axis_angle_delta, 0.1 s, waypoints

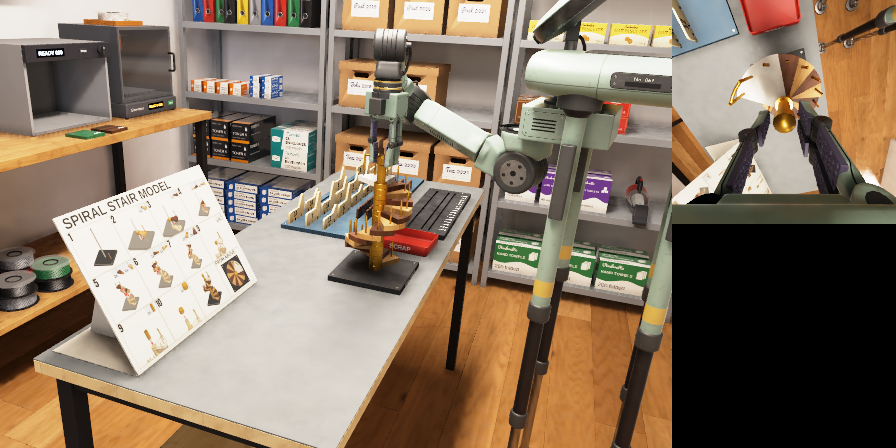R 480 300 297, 0 0 -100, -99 13 0, 36. Base. Camera -67 1512 604, 45 -83 -34, -87 -49 4

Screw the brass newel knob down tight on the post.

position: 0.0 0.1 0.0; rotation: -0.08 -0.21 -0.98 0.3; gripper: 0.0
base: 0.0 0.1 0.0
